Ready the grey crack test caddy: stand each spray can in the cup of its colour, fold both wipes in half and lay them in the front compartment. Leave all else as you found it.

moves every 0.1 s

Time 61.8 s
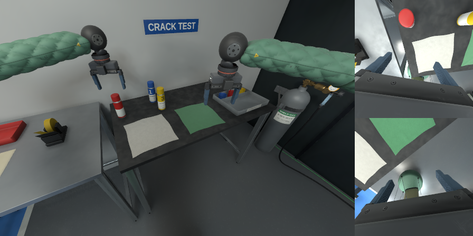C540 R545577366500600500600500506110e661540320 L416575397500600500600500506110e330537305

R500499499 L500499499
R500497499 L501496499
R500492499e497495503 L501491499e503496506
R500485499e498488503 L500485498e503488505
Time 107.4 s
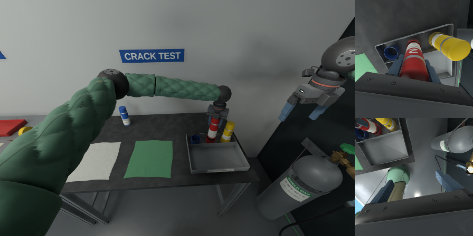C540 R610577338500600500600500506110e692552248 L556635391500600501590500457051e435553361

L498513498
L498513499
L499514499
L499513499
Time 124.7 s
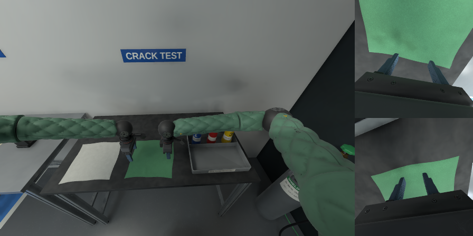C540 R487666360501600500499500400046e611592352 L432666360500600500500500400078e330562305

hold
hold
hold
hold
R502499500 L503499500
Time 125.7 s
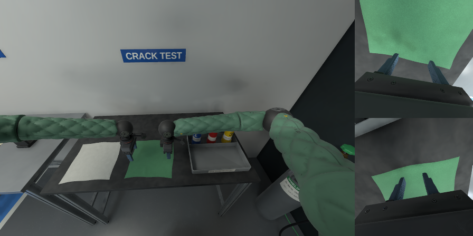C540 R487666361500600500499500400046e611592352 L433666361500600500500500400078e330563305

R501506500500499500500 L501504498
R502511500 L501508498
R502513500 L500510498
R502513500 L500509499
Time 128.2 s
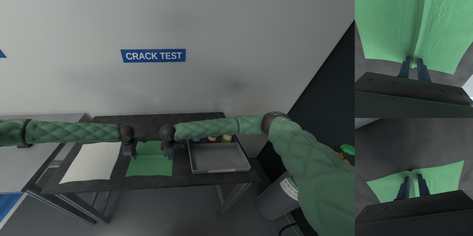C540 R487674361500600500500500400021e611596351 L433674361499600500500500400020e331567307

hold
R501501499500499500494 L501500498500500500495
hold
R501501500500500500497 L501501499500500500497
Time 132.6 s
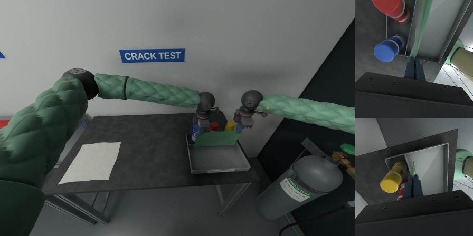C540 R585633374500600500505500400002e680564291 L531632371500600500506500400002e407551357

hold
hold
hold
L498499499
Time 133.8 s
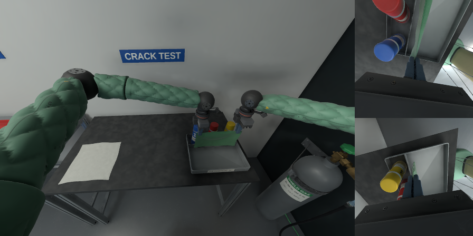C540 R585633374500600500505500400002e679564291 L530632371500600500506500400002e407551357

hold
hold
hold
hold
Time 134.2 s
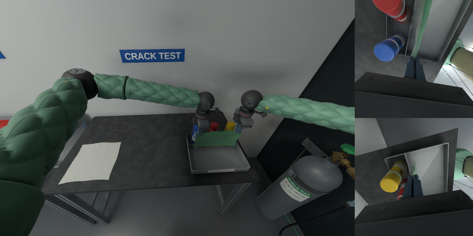C540 R585633374500600500505500400002e679564291 L530632371500600500506500400002e407551357

R499507501 L499507501
R499516503 L499516503e507512502
R499524500 L499525500e507515503
R499528494e498510503 L499528495
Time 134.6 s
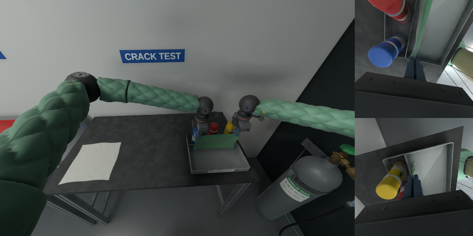C540 R585641375500600500505500400002e679565293 L530641371500600500506500400002e408554358

R500528485e500507499 L500529485
R501523479e502506494 L501523478
R501522475e503507492 L500523474
R501522474 L500522475
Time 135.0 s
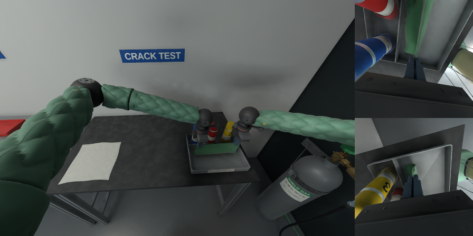C540 R586652366500600501505501400002e680568289 L531652363500600501506501400002e409560358

R500523475 L500524476500499500500
R500523476 L500524476
R501523476499499500500 L501523476
R501523475 L501524475
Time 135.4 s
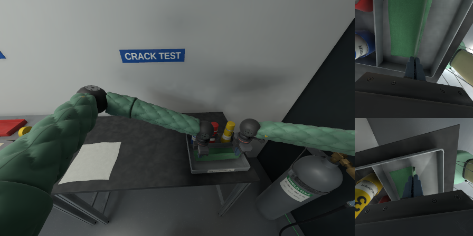C540 R586663356500600500506500400002e682570284 L531663353500600501506501400002e411568358

R500521476 L500521476
R500518479 L500519478
R501515483 L500515483e508511500
R500511488 L500511488
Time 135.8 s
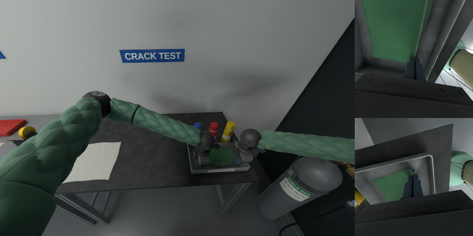C540 R586671348500600500506500400002e683572281 L532671345500600501506501400002e413574358

R500506493 L500505493
hold
hold
R499498500 L498502501500500500500
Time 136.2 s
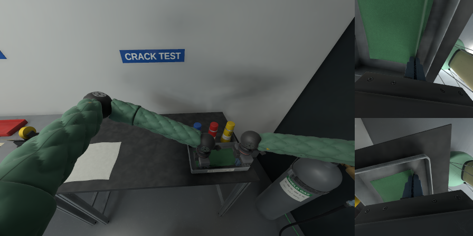C540 R587672348500600500506500400002e683573281 L532671344500600500506500400003e414575358

hold
L499498499
hold
hold
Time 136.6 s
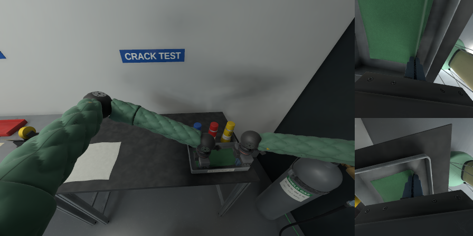C540 R587672347500600500506500400002e683573280 L532671343500600500506500400002e414574358

L499499499
hold
R499499499500500500524 L499499499500500500523
hold
hold
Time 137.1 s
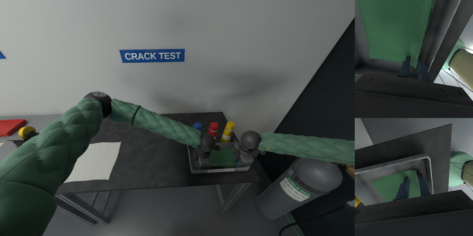C540 R587672347500600500506500400026e684573280 L532671343500600500506500400025e414574358

hold
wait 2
R499496499 L499496499
R499488499 L499490500
R499478499 L498481500
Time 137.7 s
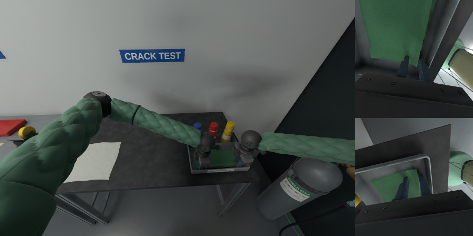C540 R587671347500600500506500400026e684572279 L532671343500600500506500400025e413574358

R498465499 L497467500
R492458499 L491459500e490476501
R478458500e495495515 L477460500e477474497
R464467501e488500531 L462469501e462481491
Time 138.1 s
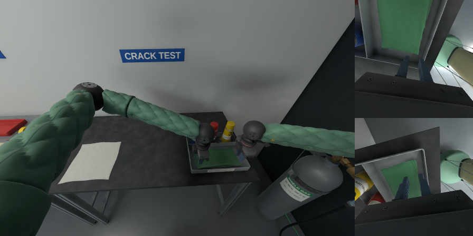C540 R582654348500600500506500400026e684569280 L527654344500600501506501400025e406563358

R451481503e480507544 L451483502e454488489
R445494503 L446495503e451492485
R444498503 L445499503e450494482
R446499502 L446499501e451496479
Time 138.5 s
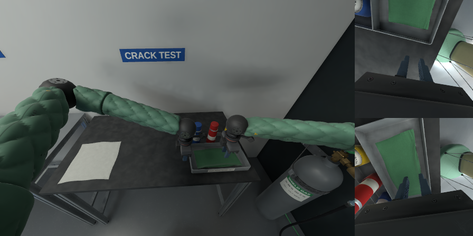C540 R561649349500600500506500400026e675573300 L506650345500600500506500400025e386557351

R444498501 L445497500500499500500e448496475
R444499500 L445499500e450495473
R445500501 L444500501
R445498503 L445498503
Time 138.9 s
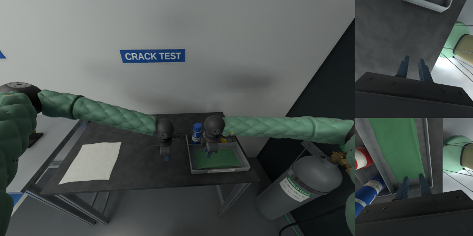C540 R537650350500600500506500400026e658580321 L482651346501600500507500400025e362556338

R445499502500499500500 L446499502
R445499502 L446499502e457496465
R445499502 L445499502e457494461
R444498502 L444499502500499501500e461497460
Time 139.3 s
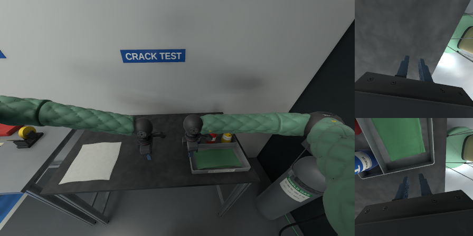C540 R517651351500600499507499400026e638586338 L462651347501600500507500400025e343554321

R445498502e447508533 L445499501e463498459
R444498503 L445498502e466497458
R446498502501499501500 L446498502e468499457
R446500501 L446499501e470499456
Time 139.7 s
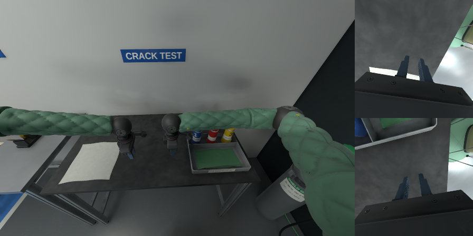C540 R490650353500600500508500400026e616588351 L435651349500600500508500400025e327552301

R446499502 L447498502
R446499503 L446499502
R447499503 L447500502500499500500
R447500502 L447500502e484502462
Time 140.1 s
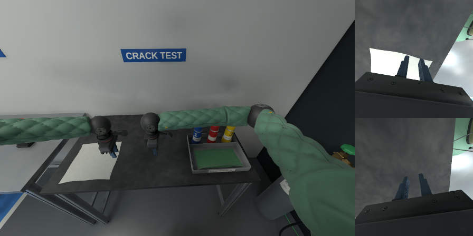C540 R467650355500600500508500400026e592591359 L412651350501600500508500400025e315553280

R448502502500499500500 L448502502e486500465
R448505502 L448504502e489503468
R446508502 L447507502e490505469
R447510502 L448510502500499501500e492505474
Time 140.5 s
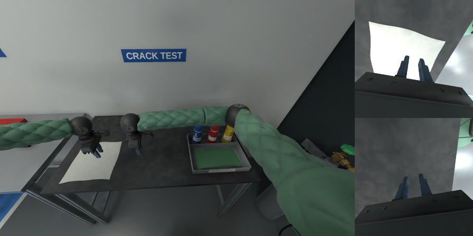C540 R444653356501600499509499400026e569593362 L389653352501600500509500400025e310553263

R447512503 L447512502e494505478
R449514503 L448514502e496504481
R450515502 L450515501
R451516502 L452515501
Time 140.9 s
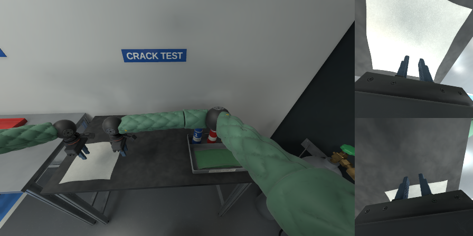C540 R421659358501600499509499400026e547596361 L367660353500600500509500400025e308556252

R453515502 L453514501
R460513502 L459512502
R471509501 L471508501
R482505501 L483504501
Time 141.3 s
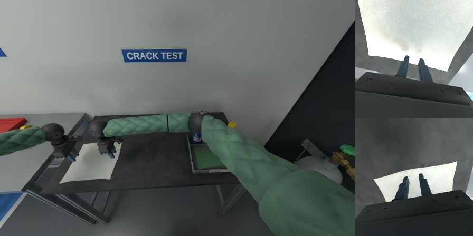C540 R404666359501600499509499400026e530599357 L349667354500600500510500400025e307557247

L493500500
hold
R501498499
hold
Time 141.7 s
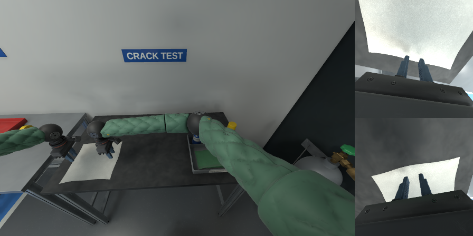C540 R401666359500600500509500400026e528599356 L347667354500600500509500400025e307558246

hold
hold
R503498499 L502499499
L503498499
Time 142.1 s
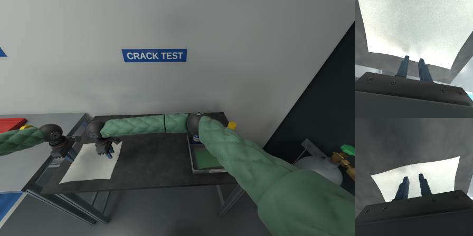C540 R401666359500600500509500400026e528599356 L347667354500600500510500400025e307558246

hold
hold
R501499499
R501499499501500500519 L501499499500500500519
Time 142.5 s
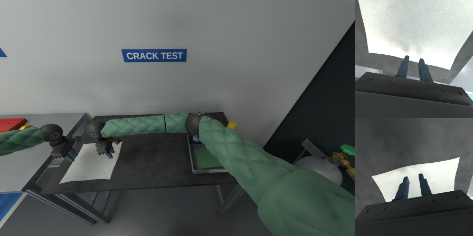C540 R402666359500600500509500400026e528599356 L347667354500600500510500400025e307558246

R501502499 L501502499
R501507499 L501506499
R502512500 L501509499
R502514500 L501510499500501500500
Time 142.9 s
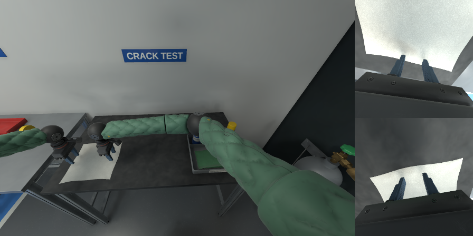C540 R402670359500600500509500400045e528600356 L347670354500600500510500400044e307558248

R501512499 L501509499
R500508498 L501507498
R501504499 L501504498
R501502499 L501501499
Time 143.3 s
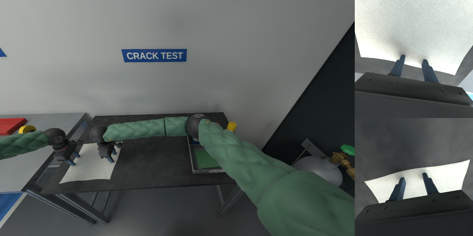C540 R402674359500600500509500400045e528602355 L347674354500600500509500400044e307559249

L501500499
hold
hold
L501501499
hold
L501500499
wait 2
R502501499500500500493 L501500499500500500493
hold
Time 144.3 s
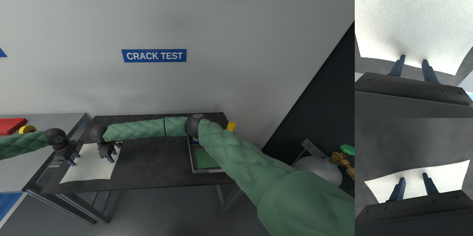C540 R401674359500600500509500400045e527602355 L347674354500600500509500400045e307559249

hold
R501501499501500501493 L501500499500500500493
R501501500 L501500499500500500493
R502501500500500500493 L501500499500500500493
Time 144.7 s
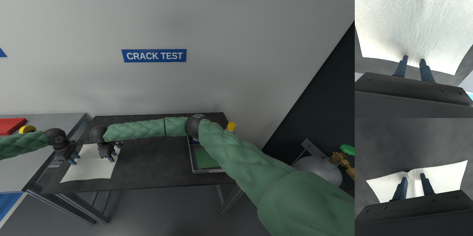C540 R401674359500600500509500400034e527602355 L347674354500600500509500400032e307559250

L501500499500500500493
R501501500501500500493 L500500499500500500493
L501500499500500500493
R502501500500500500493 L501500499500500500493
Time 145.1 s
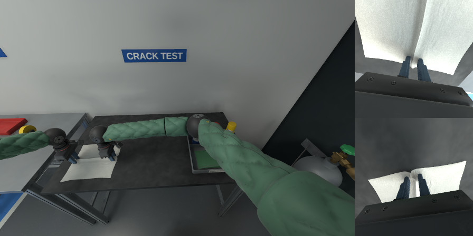C540 R401674359500600500509500400022e527602355 L347674354500600500509500400019e307559250

L501500499500500500493
R502501500500500500494 L501500499500500500494
L500500499500500500495
R501501500501500500496
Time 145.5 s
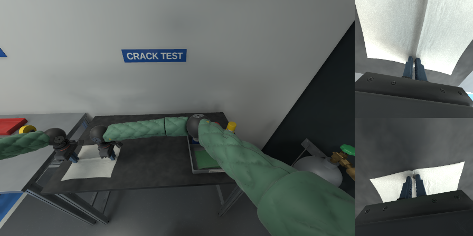C540 R401674359500600500509500400011e527602355 L347674354500600500508500400007e307559250

L501500498500499500497
R502501499500500500497
L501500498500500500497
hold
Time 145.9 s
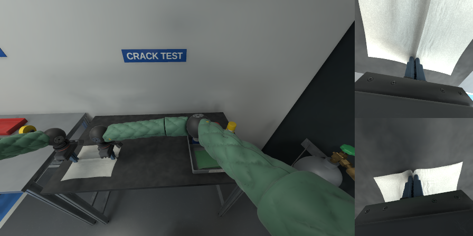C540 R401674359500600500510500400002e527602355 L347674354500600500509500400002e307559249

hold
L500500498500500500504
R502501500500501500504
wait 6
R502494499 L501493498
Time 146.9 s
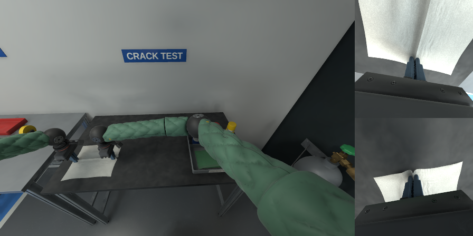C540 R401674359500600500509500400002e527602355 L347674354500600500509500400002e307559249

R502485499 L501484498
R501473499 L501473499
R501463499 L501463498
R502453499 L501453498
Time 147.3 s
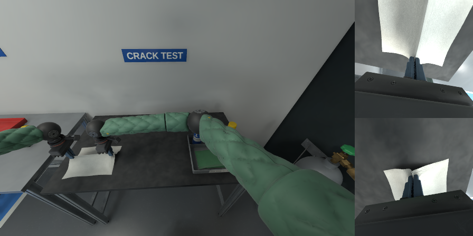C540 R402664359500600500509500400002e528597357 L347664354500600500509500400002e307558244

R502448499 L501447499
R503443499 L502443500
R507445500 L506444500
R519449501e511481507 L519449501
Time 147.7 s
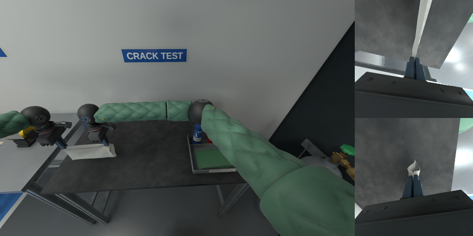C540 R404639359500600501509501400002e530585361 L349638354500600501509501400002e306556238

R532459502 L532458502
R545473504 L545472504499500500500e504491526
R553486504 L553485504e505490533
R556495504 L556494504e506492538
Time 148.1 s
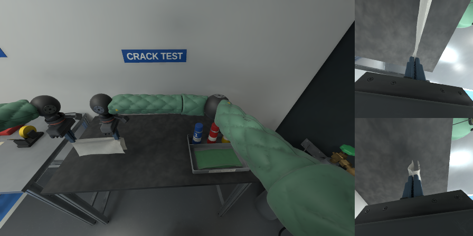C540 R423629361500600501509501400002e547581365 L368629356500600500509500400002e306552246

R557498503 L556498504e507493540
R557498503 L557500504e510492545
R557498503 L558500504
R556499503 L556500504500501500500
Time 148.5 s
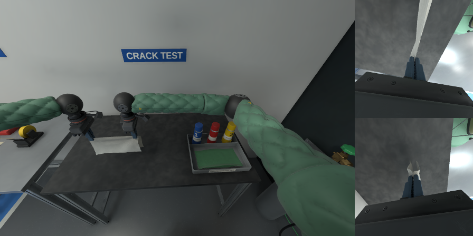C540 R446628362500600501509501400002e570581365 L392628358500600500509500400002e310549262

R557498504500501500500 L557499504
R557499504 L558500504e520493552
R557499504 L558500504e523493553
R556499503 L557499504e524494552
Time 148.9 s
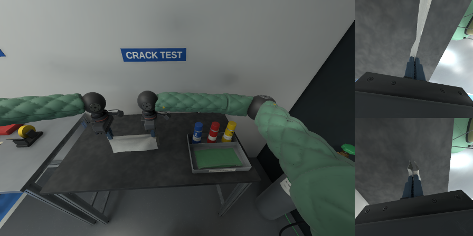C540 R470628365499600501508501400002e594581361 L415628360500600500508500400002e317545282

R556499503 L557499504e529496554
R556500503 L556500504e532498553
R557500503499501499500 L556501504e533501551
R557497504 L557499504e537499551
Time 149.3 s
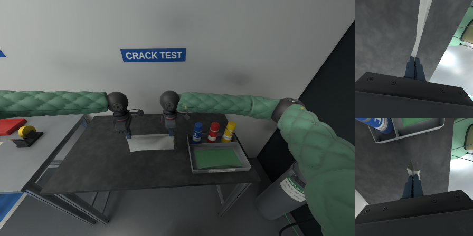C540 R491628366499600500508500400002e616579353 L436628361500600500508500400002e328544302

R557498504 L558500504500501500500e540498551
R558500504 L558500504e542500549
R557499504 L558499504e545501547
R558499504 L558500504e546502545
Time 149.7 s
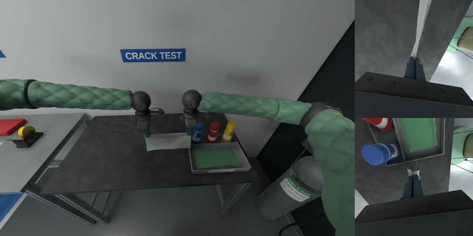C540 R518629368499600500507500400002e638577340 L463628364500600499507500400002e345542322

R557499503 L557500504e548503542
R555498503500501500500 L556499504e549505539
R556499504 L556500504e552504537
R556498504 L556500504e552503534
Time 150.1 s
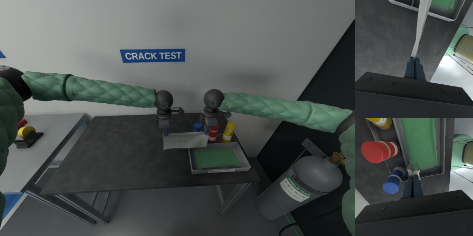C540 R542629370499600500507500400002e657574324 L487628366500600499507499400002e364542338

R555499503 L556501504500501500500e552507531
R555498504501501499500 L556500504e555506529
R556498504 L556500504e555506526
R554498504 L554500504e553506522
